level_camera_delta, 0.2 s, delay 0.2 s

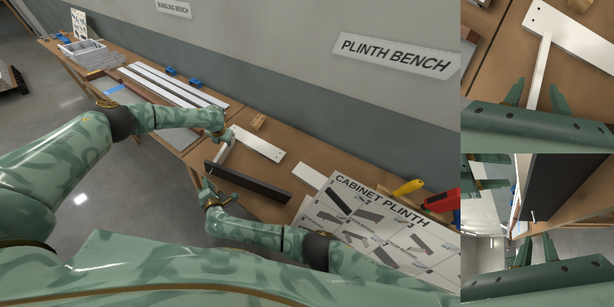R -100 602 302, -29 36 89, 45 87 -21, 22. L -32 551 489, 14 94 30, 91 0 -42, 50. Base. Head 9 53. Camera 672, 0 79 61, 100 0 0

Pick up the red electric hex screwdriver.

R522474507496516504500 L502475499500508494500 B500500500
